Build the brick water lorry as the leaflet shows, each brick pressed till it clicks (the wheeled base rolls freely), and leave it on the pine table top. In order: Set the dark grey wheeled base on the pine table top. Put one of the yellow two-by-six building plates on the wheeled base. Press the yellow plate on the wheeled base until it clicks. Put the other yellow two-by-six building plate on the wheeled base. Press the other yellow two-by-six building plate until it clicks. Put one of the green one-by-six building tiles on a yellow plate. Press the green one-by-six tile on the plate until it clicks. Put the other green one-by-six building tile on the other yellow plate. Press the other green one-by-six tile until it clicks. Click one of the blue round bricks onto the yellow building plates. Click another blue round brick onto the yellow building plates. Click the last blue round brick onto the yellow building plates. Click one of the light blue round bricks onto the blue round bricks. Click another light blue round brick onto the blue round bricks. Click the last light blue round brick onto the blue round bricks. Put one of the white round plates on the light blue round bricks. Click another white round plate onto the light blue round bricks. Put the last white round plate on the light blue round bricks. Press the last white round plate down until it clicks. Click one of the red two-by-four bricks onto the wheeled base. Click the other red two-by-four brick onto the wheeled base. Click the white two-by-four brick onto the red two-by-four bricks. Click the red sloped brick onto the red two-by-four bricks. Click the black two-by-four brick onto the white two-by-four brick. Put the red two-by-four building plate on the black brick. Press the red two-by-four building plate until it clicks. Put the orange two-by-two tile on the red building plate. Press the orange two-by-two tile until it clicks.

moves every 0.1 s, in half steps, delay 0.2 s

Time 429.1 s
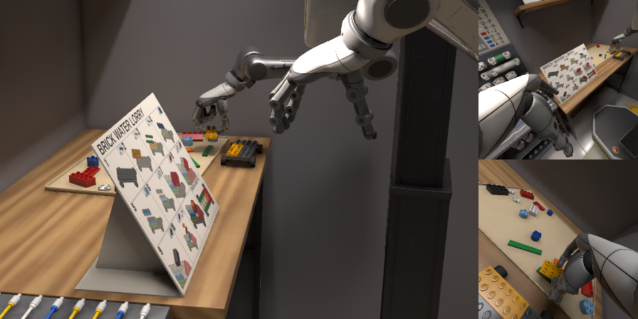C517 R483628721497600499400497500014t516528623i518568624m507549568r489546560e599573717 L531559482515594530590500456104t509510633i525388635m506387635r489387631e612545501

R580512437491520498500t500509498
R555518455496512499500t500509498
R532518475t500509498
R514510491498502499500t500507498i501493497
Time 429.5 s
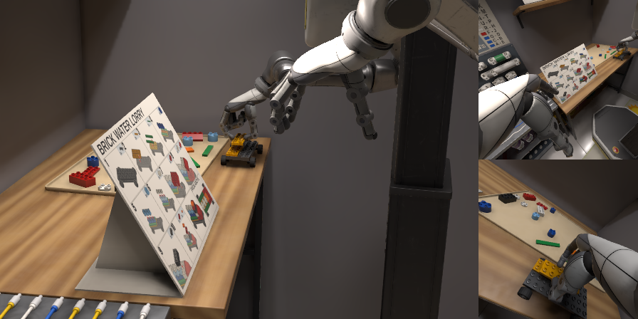C517 R502629706497600493402498518014t516528622i518569624m507549568r489546560e617576696 L531559482515594530590500456104t509510633i525388635m506387635r489387631e612545501

Rt500504499i501496498m500500501
Rt500504499m500499502r500499502
Rt500504499m500499503
Rt500504499m500499503r500499503
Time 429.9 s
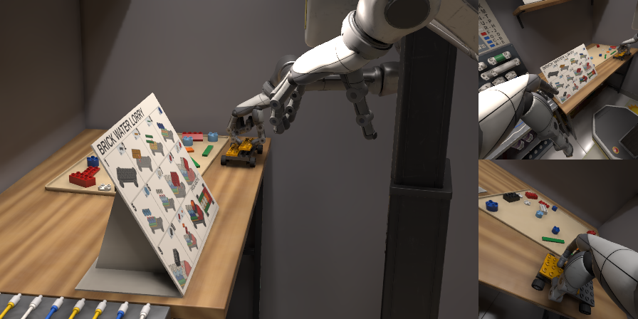C517 R506630702497600492402499521014t516528623i518568624m507549568r489546560e621576691 L531559482515594530590500456104t509510633i525388635m506387635r489387631e612545501

Rt500504499
hold
hold
R503512503
R503520503
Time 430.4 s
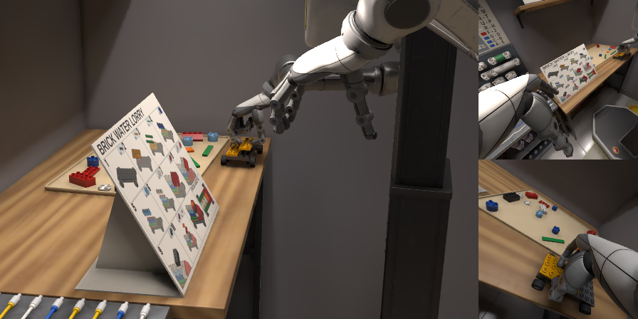C517 R506630702497600492402499521014t516528623i518568624m507548571r489545564e621576691 L531559482515594530590500456104t509510633i525388635m506387635r489387631e612545501

R503518503503500500500
R502512501
R502510501
R502508501
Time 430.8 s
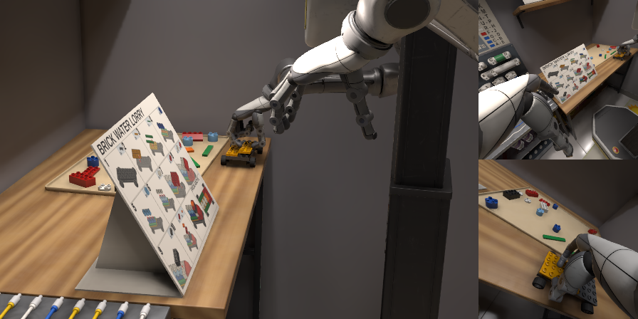C517 R506633703498600493402499520014t516528623i518568624m507548571r489545564e620577690 L531559482515594530590500456104t509510633i525388635m506387635r489387631e612545501

hold
hold
R499502502
R497504503
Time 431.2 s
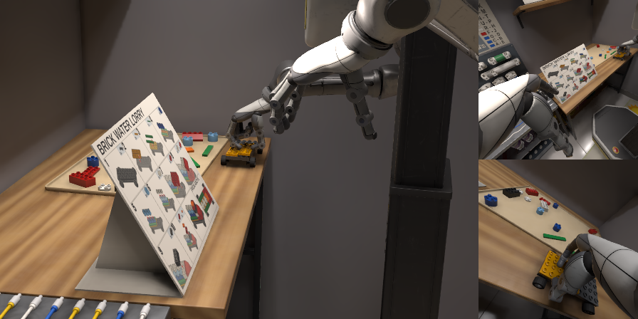C517 R505634703498600493402499520014t516528623i518568624m507548571r489545564e620577690 L531559482515594530590500456104t509510633i525388635m506387635r489387631e612545501

R500506503
R502508501t500505499m500500501
R503508500t500506498i501496499m499500500
Rt500508498i501495499m500500499r500500499
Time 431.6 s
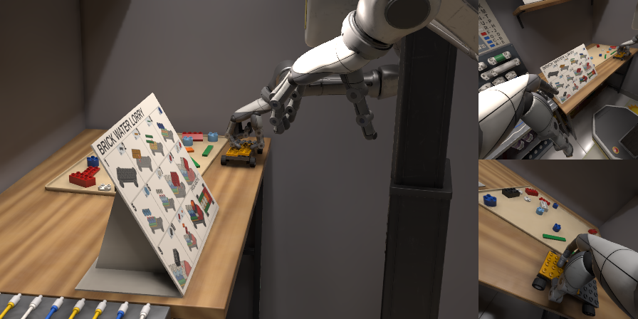C517 R505634703498600493402499521014t516527623i518568623m507548571r489545564e619578690 L531559482515594530590500456104t509510633i525388635m506387635r489387631e612545501

R504510501t500509498m500501497r500501498
Rt500509497i500494498
Rt500510497m500501498r500501498
Rt500510497i501493498
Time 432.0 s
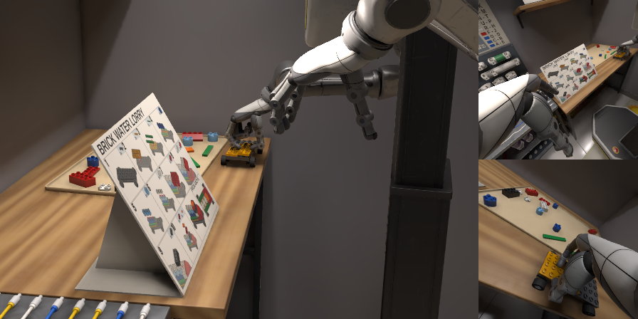C517 R505634703497600493402499521015t516527623i519568623m507548571r489545563e619578690 L531559482515594530590500456104t509510633i525388635m506387635r489387631e612545501

Rt500509498i501494499m500500499
R504508501498500499500t500504499i500497499
R504506501t500499500i499500500m500500501r500500501
Ri500501500m500500501
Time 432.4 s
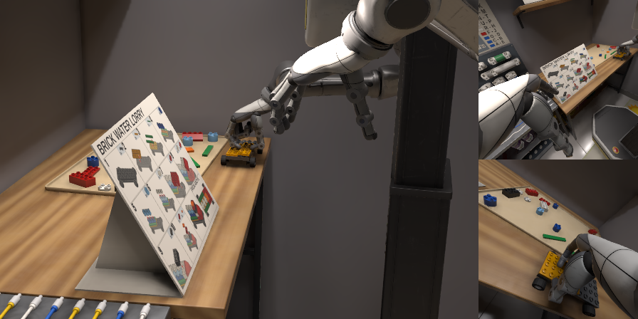C517 R505634703497600494402499520015t516527622i518567623m507549569r489546561e619578690 L531559482515594530590500456104t509510633i525388635m506387635r489387631e612545501

R504504501t500499500
R504494501t500498500i500502500
R503482500t499497500i499503500
R502484501t499496500i499508501m500499503r500499503
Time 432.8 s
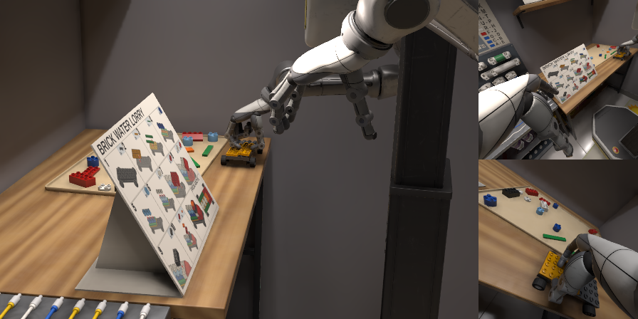C517 R505634703498600493402499520016t516526622i518568622m507549569r489546562e619577690 L531559482515594530590500456104t509510633i525388635m506387635r489387631e612545501

R502494501t500498500m500499506r500498505
Rt500500499i499506501m500500506r500499506
Rt500502500m500500506r500499505
Ri500499500m500499506r500499505
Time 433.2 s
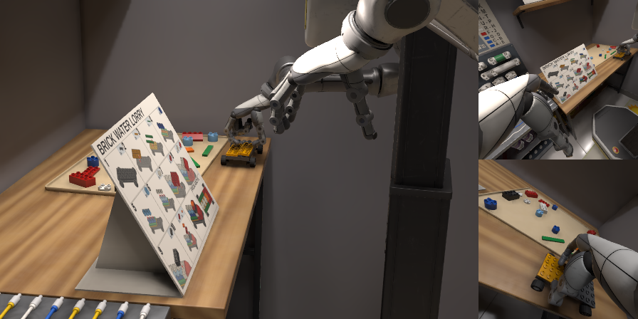C517 R505631703498600493402499520023t515522623i517575623m507548572r489545564e620577691 L531559482515594530590500456104t509510633i525388635m506387635r489387631e612545501

R505502504t501504500i501495500
R506502505503498500500t501505500
R505504507t501505500i501495500
R503504505503498500500t501505500i500495500
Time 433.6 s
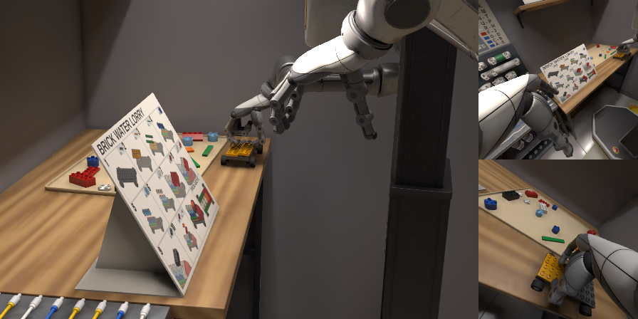C517 R505631703498600493402499520020t515525622i517575624m507547580r489544571e620577691 L531559482515594530590500456104t509510633i525388635m506387635r489387631e612545501

R503504505503500500500t501505500i500495500
R505504507503500500500t501505500i500495500
R505504507504498498500t501505500i501495500
R505502507t501505500i501495500
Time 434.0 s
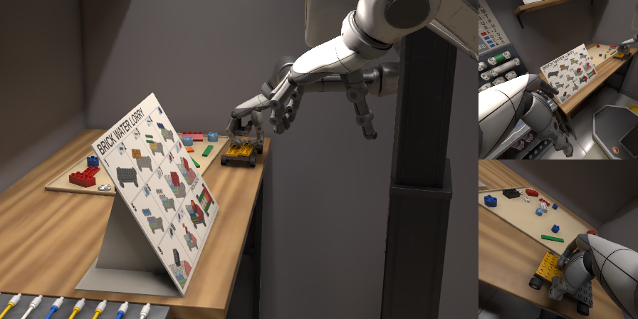C517 R505632704498600495402499519011t516531622i518569624m507547580r489544571e620577691 L531559482515594530590500456104t509510633i525388635m506387635r489387631e612545501

R505502507503498500500t501505500i501495500
R505504507503498500500t501505500i500495500
R505504507504500498500t501505500i500495500
R505504507503500500500t501505500i500495500
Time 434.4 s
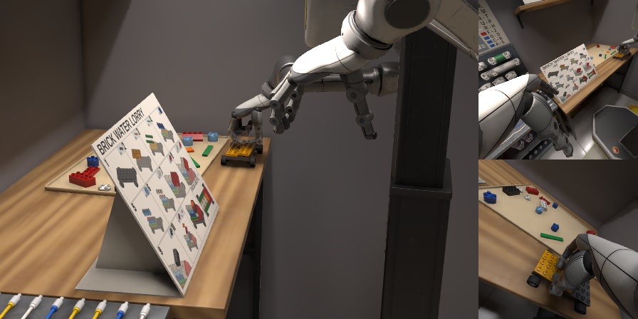C517 R506632705499600498402500518002t517537622i519563624m507547580r489544571e620576692 L531559482515594530590500456104t509510633i525388635m506387635r489387631e612545501

Rt501505500i501495500
R503504503t501505500
R502516501t500505498i501495497m500500499r500500499
R502530501t501512495i502488493m500500497r500500497
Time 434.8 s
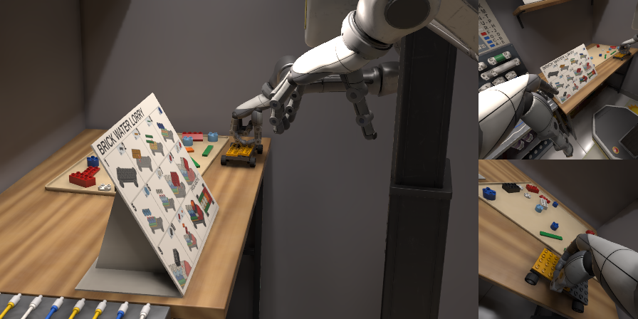C517 R506632706500600500402500518000t518543622i519558624m507547580r489544571e620576692 L531559482515594530590500456104t509510633i525388635m506387635r489387631e612545501

R504538501501500498500t501507497i501492496m500500496
R507548501t502516494i503485492r500500497
R507550501t503524489i505478486m500500497r500500497
Rt503525489m500500497r500500497
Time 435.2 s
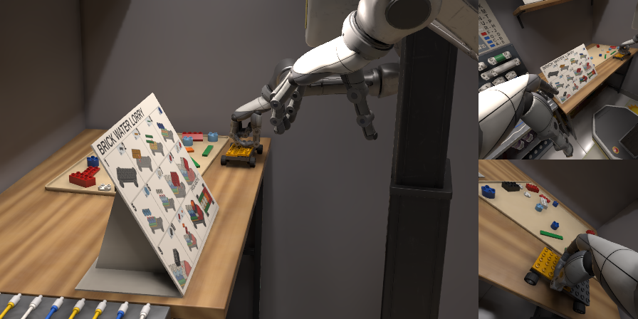C517 R506634706499600500402499518000t519545621i520555622m507547578r489544569e619577692 L531559482515594531590500456104t509510633i525388635m506387635r489387631e612545501

Rt503524490m500500497r500500497
Rt503524491m500500497r500501497
R509544502498500499500t503525491m500500497r500501497
Rt503525491m500500497r500501497
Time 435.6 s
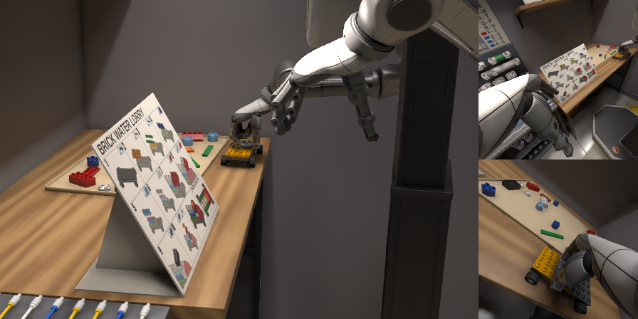C517 R505635706499600501402499518000t519544619i520554620m507547574r489544565e619577691 L532559482515594531590500456104t509510633i525388635m506387635r489387631e612545501

R509532502t502522491i504482489r500500499
R509510502t500507498i501496497m500500502r500499503
R509494502t497488502i498514502m500500505r500498507
R507482501t497480503i497522503r500498507
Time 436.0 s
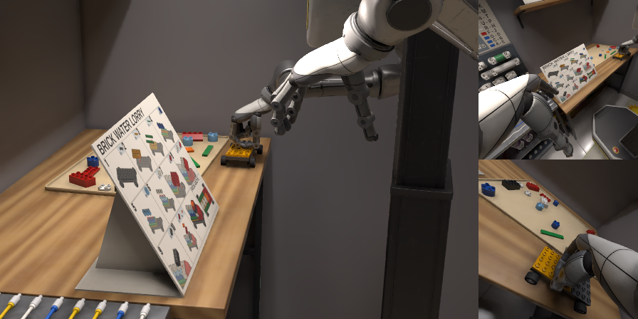C517 R505635706499600501402499518000t519545619i520554621m507547571r489545562e619577692 L531559482515594531590500456104t509510633i525388635m506387635r489387631e612545501

R490472496502494501500r500500506
R460472491504482501500m500500502
R426478488507470501500m499500505
R398492485510458501500
